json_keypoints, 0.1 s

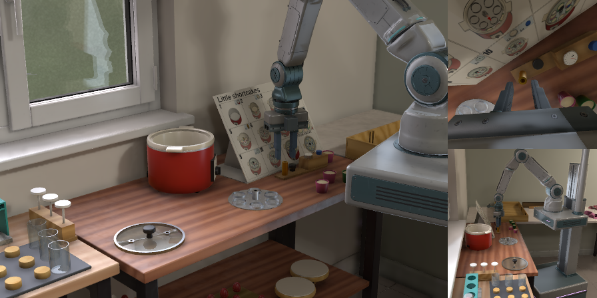R 485 -108 750, 0 -1 -100, -62 -78 1, 31. Base. Camera -368 1485 1343, 53 -79 -31, -83 -55 -1
{"arm": {"points": [485.7, -106.9, 870.3, 501.4, -87.6, 750.1, 469.5, -127.6, 750.5]}, "base": [0.0, 0.0, 0.000]}

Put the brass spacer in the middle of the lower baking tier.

{"arm": {"points": [484.2, -108.6, 868.8, 500.8, -90.4, 748.6, 467.9, -129.6, 749.0]}}
